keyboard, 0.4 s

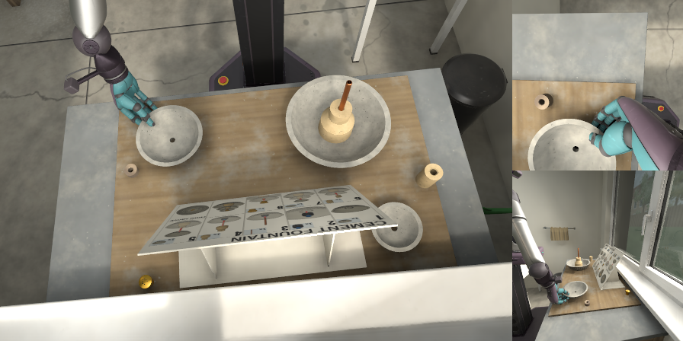R -326 828 437, 65 56 -52, -54 82 20, 5, tips 16 38 124, 21 59 125, 3 58 126, -12 53 122, -27 54 110. Base. Camera 871, -6 94 34, 100 6 0

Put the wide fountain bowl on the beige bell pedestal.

> r11 x5
